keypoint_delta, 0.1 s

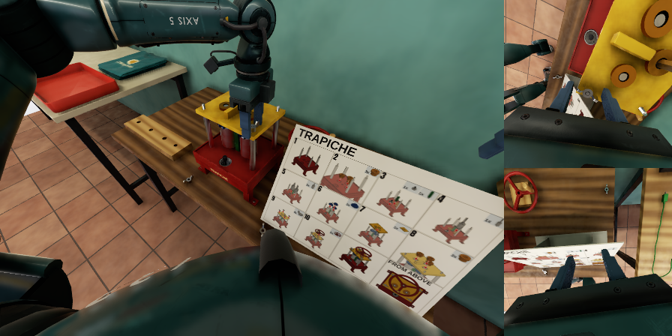R 374 181 187, 11 97 23, 90 0 -44, 50. L 1 269 380, 0 100 0, 46 0 89, 52. Base. Head 6 48. Camera 532, 0 74 67, 100 0 0

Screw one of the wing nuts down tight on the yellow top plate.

R500500500 L500500499467500508533500492 B500500500 E501500
